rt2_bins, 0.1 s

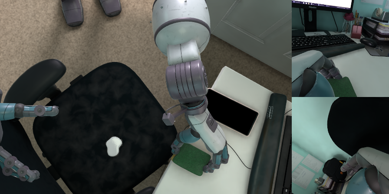R 671 -114 981, 55 83 -4, 83 -55 -4, 119, tips 21 -14 152, 30 130 154, 6 130 155. L 815 211 778, 46 -42 -78, -68 -74 -1, 76, tips 22 -11 153, 30 -106 154, 6 -109 154. Camera 688 114 1678, -7 2 -100, 26 96 0

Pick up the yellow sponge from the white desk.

0 128 128 128 128 128 128 0 128 128 128 128 128 128 128 128 128 128 128 128 128 128 128 127 128 128 128 128 128 128 128 128 128
